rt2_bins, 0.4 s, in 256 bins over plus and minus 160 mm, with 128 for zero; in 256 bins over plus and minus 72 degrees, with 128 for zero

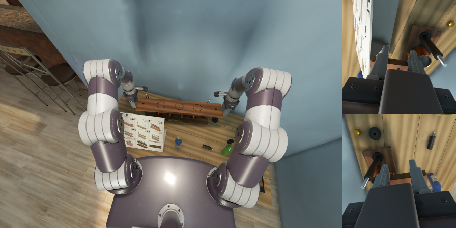R 503 -295 300, 0 -2 -100, -100 0 0, 41. L 505 293 301, 0 1 -100, 100 0 0, 40. Base. Camera 14 7 970, 54 5 -84, 9 -100 0

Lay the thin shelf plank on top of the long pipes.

0 128 128 128 128 128 128 145 128 128 128 128 128 128 147 141 133 128
